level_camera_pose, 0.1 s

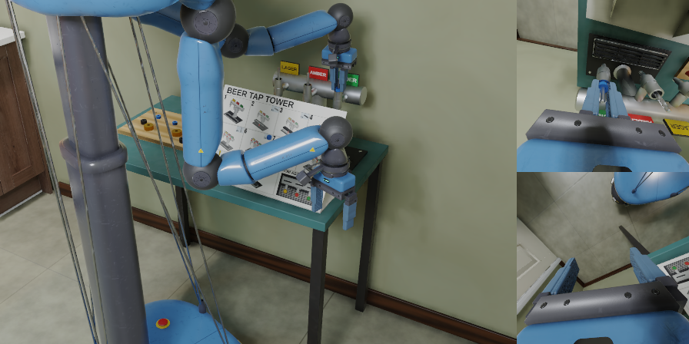R 176 818 1196, 2 100 0, -64 1 76, 94. L 244 689 1710, 6 99 10, -87 0 49, 17. Base. Camera 969, 0 50 86, 100 1 0
R544704549502600500436501576094 L561672678506599510413500549017 B500500500

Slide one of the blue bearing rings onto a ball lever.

L561673677504600506413500549000
